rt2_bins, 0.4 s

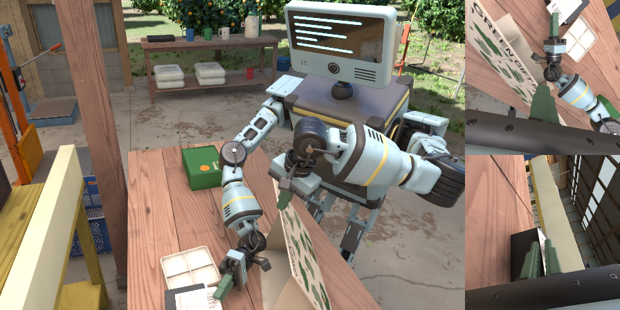R 716 27 77, 96 26 -6, 8 -7 99, 10. L 553 95 330, 0 -25 -97, 1 -97 25, 0. Base. Camera 1120 453 835, -64 -60 -48, -68 73 0

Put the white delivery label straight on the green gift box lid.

0 128 128 128 128 128 128 254 128 128 128 128 128 128 255 128 128 128
